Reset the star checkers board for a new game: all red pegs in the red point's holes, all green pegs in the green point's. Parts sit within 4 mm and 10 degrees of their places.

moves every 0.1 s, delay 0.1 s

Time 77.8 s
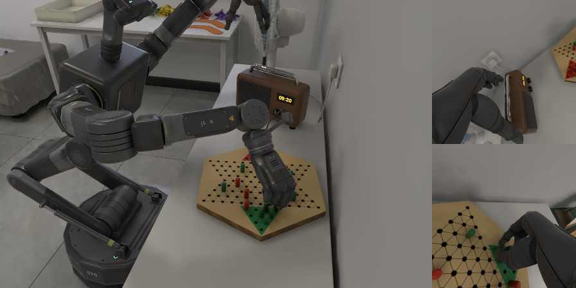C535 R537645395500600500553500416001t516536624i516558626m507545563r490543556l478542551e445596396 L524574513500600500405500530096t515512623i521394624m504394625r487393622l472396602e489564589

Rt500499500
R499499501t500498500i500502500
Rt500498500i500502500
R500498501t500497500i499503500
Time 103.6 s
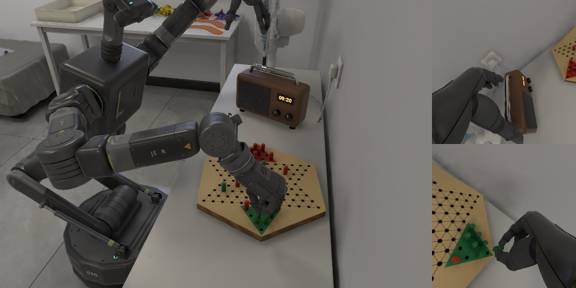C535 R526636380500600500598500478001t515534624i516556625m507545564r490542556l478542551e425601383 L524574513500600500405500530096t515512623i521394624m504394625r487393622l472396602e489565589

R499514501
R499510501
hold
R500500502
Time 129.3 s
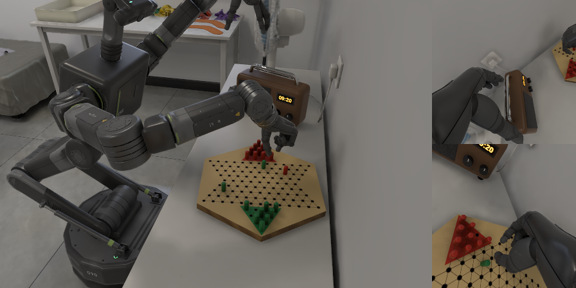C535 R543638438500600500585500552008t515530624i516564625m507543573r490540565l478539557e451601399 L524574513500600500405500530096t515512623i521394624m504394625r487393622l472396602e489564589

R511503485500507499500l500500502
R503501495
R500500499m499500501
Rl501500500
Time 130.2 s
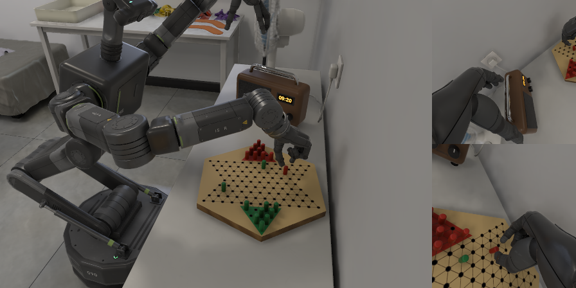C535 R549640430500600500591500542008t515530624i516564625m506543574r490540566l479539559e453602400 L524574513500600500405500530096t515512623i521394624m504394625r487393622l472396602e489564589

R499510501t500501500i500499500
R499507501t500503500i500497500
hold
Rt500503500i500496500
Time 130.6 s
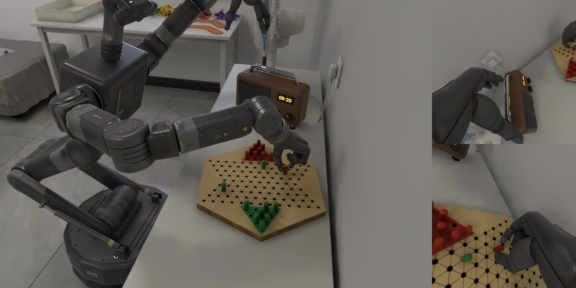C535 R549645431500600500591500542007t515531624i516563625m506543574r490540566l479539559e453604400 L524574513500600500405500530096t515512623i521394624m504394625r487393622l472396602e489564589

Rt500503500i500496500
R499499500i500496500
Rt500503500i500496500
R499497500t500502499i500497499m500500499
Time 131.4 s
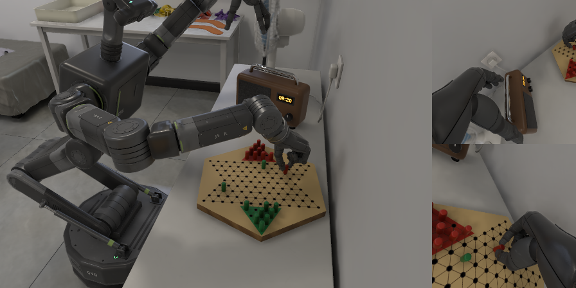C535 R549643430500600500591500542000t515535624i516557625m506544572r490540564l479539558e453604400 L524574513500600500405500530096t515512623i521394624m504394625r487393622l472396602e489564589

R498478502m500500497r500500497l501501498
R495479509m500500497r500500497l500500498
R491483517t501510497m500500497r500500497l500500498
R485490531e497489500
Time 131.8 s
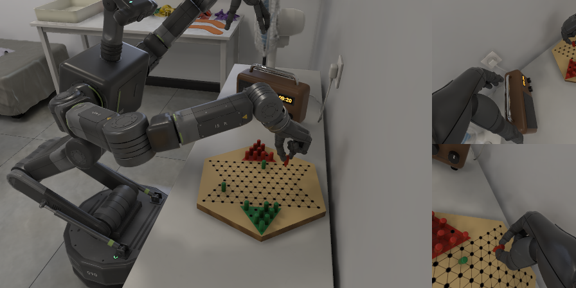C535 R548636432500600500591500542000t515536624i516557626m506544568r490540561l479540555e453601401 L524574513500600500405500530096t515512623i521394624m504394625r487393622l472396602e489564589

R480496541m500500497r500501497l500501498e497489500
R480503541e498494500
R484508534m500500497l500501498e500498501
R490514521m500501498r499501499
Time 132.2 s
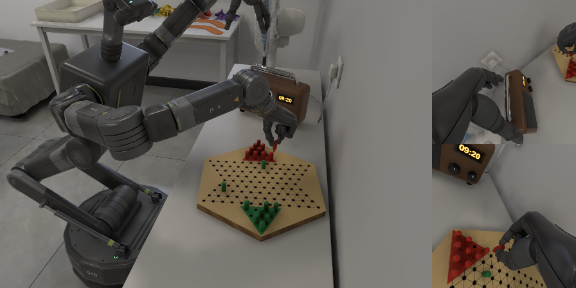C535 R542634447500600500591500542000t515536624i516557626m507544565r490541558l479540552e451596400 L524574514500600500405500530096t515512623i521394624m504394625r487393622l472396602e489564589

R495516509
R498515502
R499510501i502489496r500501499l500501499
R499504500
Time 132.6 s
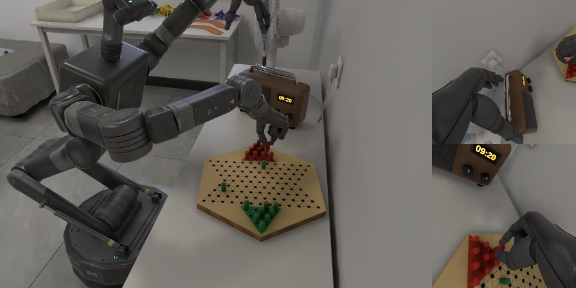C535 R539640452500600500591500542001t515536624i516557626m507545563r490542557l478541551e451598400 L524574513500600500405500530096t515512623i521394624m504394625r487393622l472396602e489564589

hold
R499499500
hold
hold
R499500501
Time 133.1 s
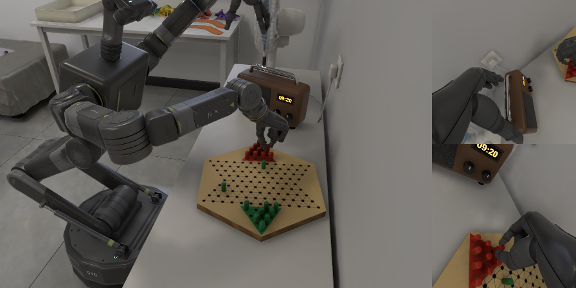C535 R539642452500600500591500542001t515535624i516557625m507545563r490542556l478542551e451599400 L524574513500600500405500530096t515512623i521394624m504394625r487393622l472396602e489564589

R499501501
R499503500
R499503500
hold
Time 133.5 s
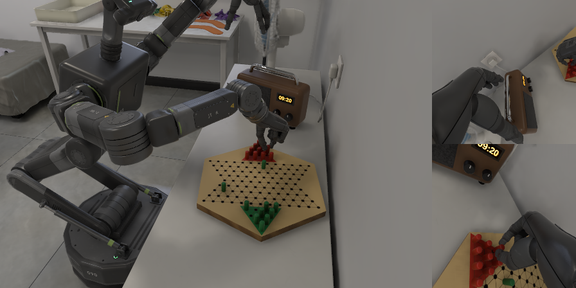C535 R539643452500600500591500542001t515535624i516557625m507545563r490542556l478542551e451599400 L524574513500600500405500530096t515512623i521394624m504394625r487393622l472396602e489564589

hold
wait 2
R499502500
R499505500t501508498i501492497r500501500
R499504500t500503499i500497499r500501500
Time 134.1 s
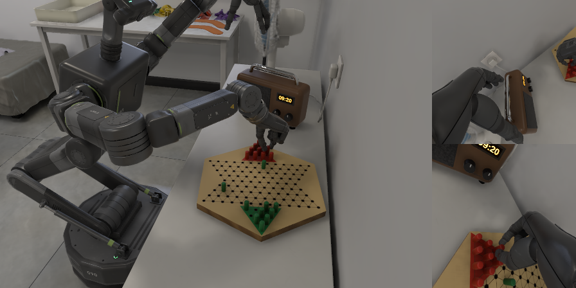C535 R539644452500600500591500542001t515535624i516557625m507545563r490542556l478542551e451600400 L524574513500600500405500530096t515512623i521394624m504394625r487393622l472396602e489564589

R499501500t500499500i500501500r500499500
Rt500499500i500501500r500499500
Rt500498500i500502500
R499499501t500498500i500502500
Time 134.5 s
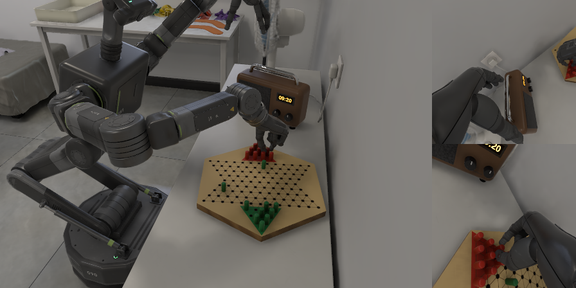C535 R539645452500600500591500542003t515534624i516559625m507545563r490542556l478542550e451601399 L524574513500600500405500530096t515512623i521394624m504394625r487393622l472396602e489564589

Rt500497500i499503500
R499494501t500498500i499504500m500499503r500499502l500499502
R499489499m500498504r500499503l501498505
R498484495m500499507r500499507l500499504
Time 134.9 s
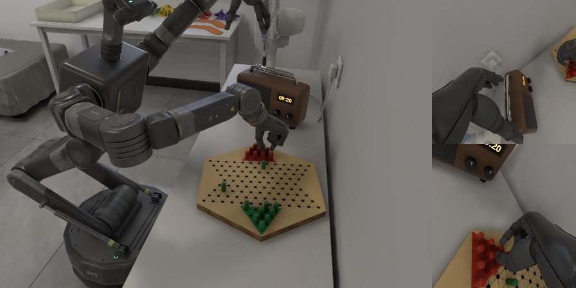C535 R539645452500600500591500542007t515531624i515562625m507545564r490542556l478541551e451600399 L524574513500600500405500530096t515512623i521394624m504394625r487393622l472396602e489564589

R495483489r500499506l500499502
R493486480l501498503e490496492
R491492473m499500502r500500502e485498488
R491498472m499500502r500500502
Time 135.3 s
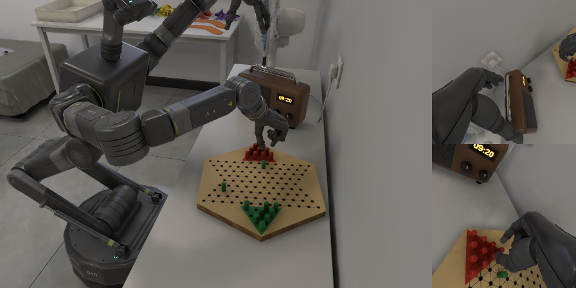C535 R538639448500600500591500542008t515531624i515564625m507543571r490540563l478539556e449598398 L524574514500600500405500530096t515512623i521394624m504394625r487393622l472396602e489564589

R491501476m500500502r500500502l500500502
R494502484m500500502
R496503492m500500502
R498502498l500501501
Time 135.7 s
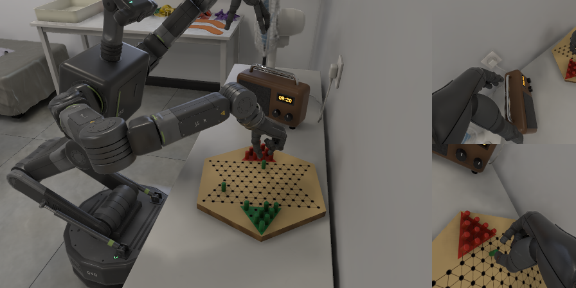C535 R535639438500600500591500542008t515531624i515564626m506543573r490540566l479538559e443600393 L524574513500600500405500530096t515512623i521394624m504394625r487393622l472396602e489564589

R499500500
Rt500499500
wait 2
R499503500
R499508500
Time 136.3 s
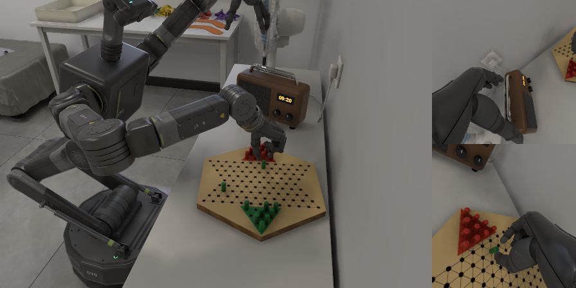C535 R534640437500600500591500542009t515530624i515564626m506543574r490540566l479539559e443600393 L524574513500600500405500530096t515512623i521394624m504394625r487393622l472396602e489564589

R499512500
R500511500t500502500i500497500
R499507501t501505500i501495500
R499502501i501494500
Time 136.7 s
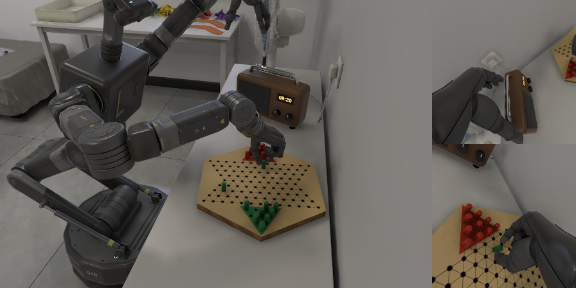C535 R534644437500600500591500542008t515530624i515563626m506543574r490540566l479539559e443602392 L524574513500600500405500530096t515512623i521394624m504394625r487393622l472396602e489564589

Rt500504500i500494500
Rt500504500i500494500
Rt500502500i500497499
Rt501506498i502493497m500500498r500500498l500500499
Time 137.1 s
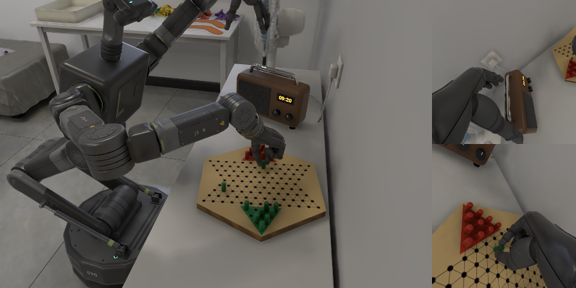C535 R534645437500600500591500542001t515534625i516558626m506543574r490540566l479539559e443603392 L524574513500600500405500530096t515512623i521394624m504394625r487393622l472396602e489564589

R499497500t501511496i502489495m500500497r500500497l501500497
R499494501m500500497r500500497
R499489501t501512496i501489496m500500497r500500497l501501497
R499486501m500500497r500500497
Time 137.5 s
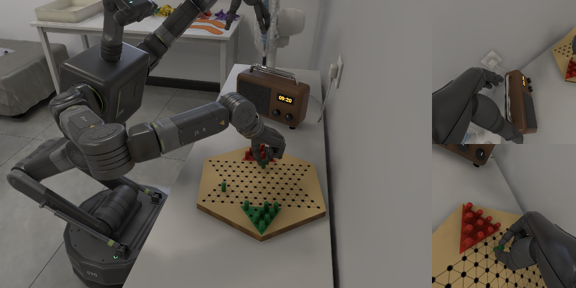C535 R534644437500600500591500542000t515535624i516556625m506543571r490540563l479539557e443602392 L524574513500600500405500530096t515512623i521394624m504394625r487393622l472396602e489564589

R499482500m500500497r500500497l500500498
R499478499m500500497r500500497l500500498e502489504
R498478494500499500500
R496482487500497500500m500500497r500501497l500501498
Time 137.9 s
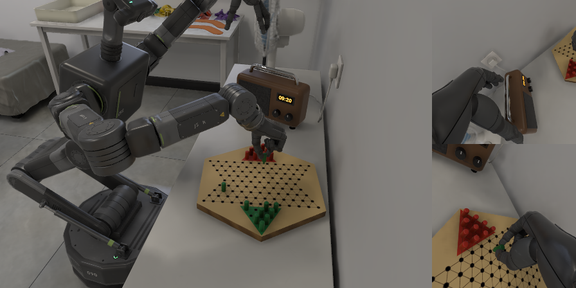C535 R534637437500600500591500542000t515535624i516557625m506544568r491540560l479540554e443599393 L524574513500600500405500530096t515512623i521394624m504394625r487393622l472396602e489564589

R493490474500495500500
R491496464500494500500m500500497l500501498
R490499458500493500500m500501498r499501499
R489499456500492500500e490507492
